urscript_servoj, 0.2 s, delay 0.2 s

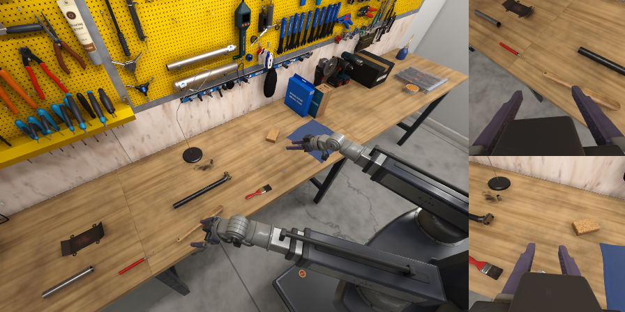R joints -13 18 18 0 -41 0, 648 -29 1129, 73 17 -66, 23 -97 1, 37. L joints 40 13 35 0 -49 0, 513 559 1106, 50 42 -75, 64 -77 0, 80. Torso joints 797. Camera 189 589 1930, 54 -33 -78, -54 -84 -1
servoj([-0.2313, 0.018, 0.018, -0.0019, -0.7222, -0.0060]) # right
rq_move(135) # right
servoj([0.6987, 0.013, 0.035, 0.0019, -0.8546, -0.0040]) # left
rq_move(0) # left
set_torso([0.797])

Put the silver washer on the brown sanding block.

servoj([-0.2314, 0.017, 0.017, -0.0036, -0.7194, -0.0060]) # right
servoj([0.6988, 0.013, 0.035, 0.0026, -0.8519, -0.0042]) # left
set_torso([0.749])
